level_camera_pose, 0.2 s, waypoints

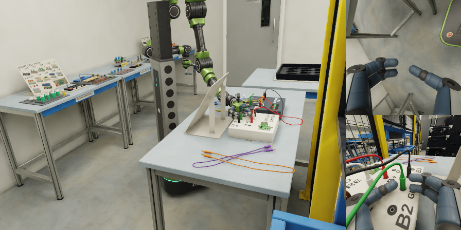R 332 571 1384, -10 13 -99, -99 -5 9, 20, tips 0 -19 129, 12 18 130, -12 18 130. L 151 566 2484, 50 84 20, -78 54 -32, 20, tips 0 19 130, 12 -18 131, -12 -18 131. Base. Camera 1505, -3 36 93, 100 7 0
R583643596490513401401495509020t500500500i500500500m500500500 L538641871550584520422554468020t500500500i500500500m500500500 B500500500

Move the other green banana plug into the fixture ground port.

R584641601490513401401495509028t500495501i500502500m500503500 Lt500501500
